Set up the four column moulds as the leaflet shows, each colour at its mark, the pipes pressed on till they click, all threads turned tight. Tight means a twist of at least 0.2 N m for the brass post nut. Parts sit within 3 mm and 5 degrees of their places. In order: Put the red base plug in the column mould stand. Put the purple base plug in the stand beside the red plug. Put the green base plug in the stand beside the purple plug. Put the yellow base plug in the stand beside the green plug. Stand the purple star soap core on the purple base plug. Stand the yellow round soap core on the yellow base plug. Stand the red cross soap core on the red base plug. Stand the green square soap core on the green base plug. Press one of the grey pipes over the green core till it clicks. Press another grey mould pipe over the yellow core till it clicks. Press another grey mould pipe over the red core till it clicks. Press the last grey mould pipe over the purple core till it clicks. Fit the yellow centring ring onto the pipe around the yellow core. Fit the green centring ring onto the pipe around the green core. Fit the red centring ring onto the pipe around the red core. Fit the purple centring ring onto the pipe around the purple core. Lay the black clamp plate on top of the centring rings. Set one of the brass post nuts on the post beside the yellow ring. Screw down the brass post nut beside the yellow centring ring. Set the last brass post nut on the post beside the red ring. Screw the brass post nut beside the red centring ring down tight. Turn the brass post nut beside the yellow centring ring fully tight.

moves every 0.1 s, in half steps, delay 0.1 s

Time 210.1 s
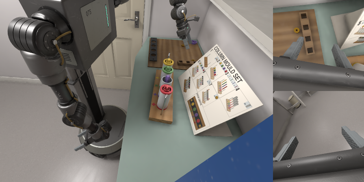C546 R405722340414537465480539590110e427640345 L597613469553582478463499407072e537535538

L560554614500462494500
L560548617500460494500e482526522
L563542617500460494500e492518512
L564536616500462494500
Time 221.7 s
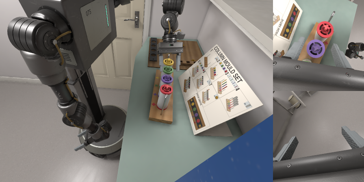C546 R405722340414537465480539590110e427640345 L543597379504576436400500493068e558524480

B499500501
B491500506
B476500515
B461500519
B453500520
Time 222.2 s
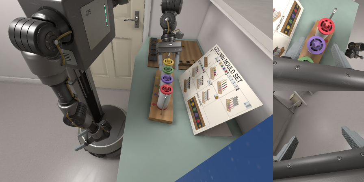C546 R403722341415536461475538589110e422640348 L540598385507577436401499489068e545525489

B453500521
L497498500 B461500518
L508504497 B476501510
hold
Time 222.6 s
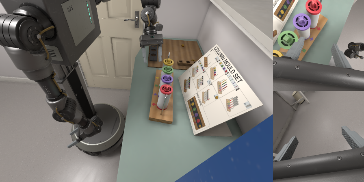C546 R389722344419537455470539587110e410640352 L521597399512576436402500482068e525524501

hold
hold
hold
hold
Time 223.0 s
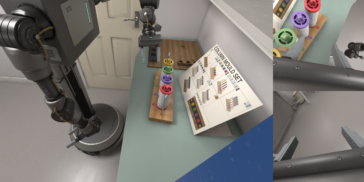C546 R389722344418536456470538587110e410640352 L522598397511576436402499483068e526524500

hold
hold
hold
hold
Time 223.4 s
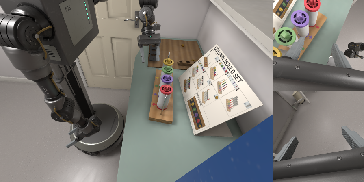C546 R389722344418537455470539587110e410640352 L522598398511576436402500482068e525524500

hold
L500496514 B500500500
L504498531503502500500
L509508563507502501500
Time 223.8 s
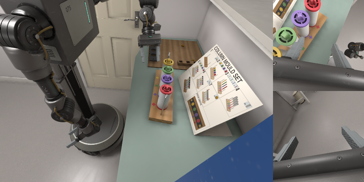C546 R389722344418537455470539587110e410640352 L522597401511577437402500483068e525524503

L513520594511504503500
L515530618514506502500e474504591
L515538630517508502503e469504594
L514542634521508504500e466502589
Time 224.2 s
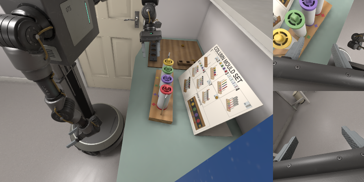C546 R389722344418537455470539587110e410640352 L525602419508581443401500486068e520525520

L515546635524510504500
L518546632526510502500
L521546635528510502500
L525546634528510502500e472498545
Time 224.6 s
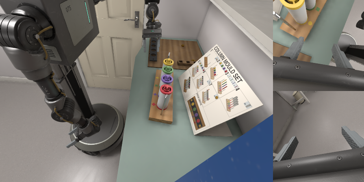C546 R389722344418537455470539587110e410640352 L528611447503590456400500492071e513527536

L529546632528512502503
L531550631527512501500
L529552629528510499500
L528554631528510499500e483528533
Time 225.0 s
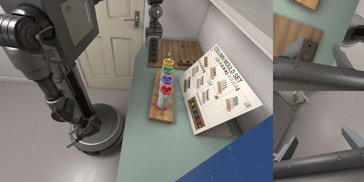C546 R389722344418537455470539587110e410640352 L533621474500596473400500500074e508528543

L525554631527510498500e482534530
L523558629524508498500e480542533
L522556625521508498500
L522556617518506498500
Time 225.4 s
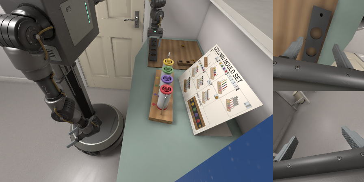C546 R389722344418537455470538587110e410640352 L538632500499600490400500507074e504536550

L518552600516506498500e485536522
L513542568510504498500e489534514
L507530539
L505514515
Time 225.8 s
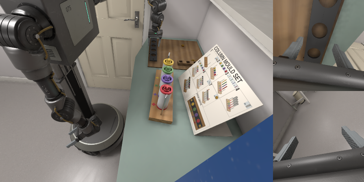C546 R389722344418537455470539587110e410640352 L542643519499600499401500511074e502542553

L502504504501500499500
hold
L500500497
hold
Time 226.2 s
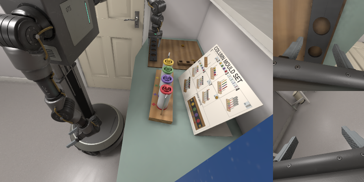C546 R389722344418537455470539587110e410640352 L542643520500600500401500511074e502542553

hold
L501512499
L501524499503500500500
L501528499
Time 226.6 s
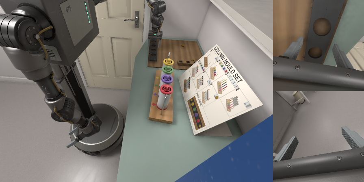C546 R389722344418537455470539587110e410640352 L542646519500600501401500511074e503544552

L501524499
L500518500
hold
L500502500
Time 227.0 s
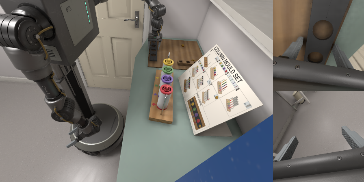C546 R389722344418537455470539587110e410640352 L542649519500600501401500511074e504546551

hold
L500500500500500500475
hold
hold
hold
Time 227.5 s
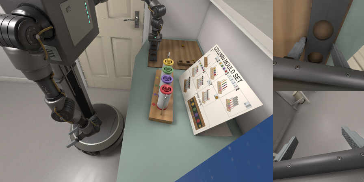C546 R389722344418537455470539587110e410640352 L542649519500600501401500511057e504546551

hold
hold
L500500500500500500490
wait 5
L500486500
L499468499
L500436489
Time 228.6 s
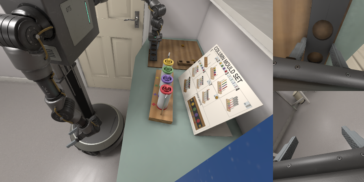C546 R389722344418537455470539587110e410640352 L542647519500600501401500511057e503544552

L498410476
L494396448500502500500
L492398424
L490412403e533446454
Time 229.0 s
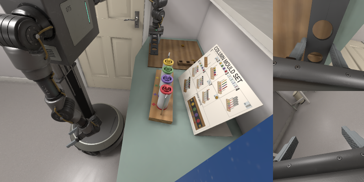C546 R389722345418537455470539587110e410640352 L541625508501600501401501511057e503535551

L490426389499502501500e541438437
L488438379499504501500e546438422
L488444376500504500500e546446414
L489450374500504500500e545456405
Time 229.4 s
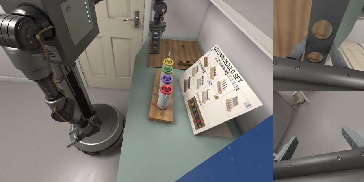C546 R389722344418537455470539587110e411640352 L539614486500600501401500513057e512523536

L489452374e538446396
L492456374499504501500e531446392
L495458371e527456387
L498462371500504500500
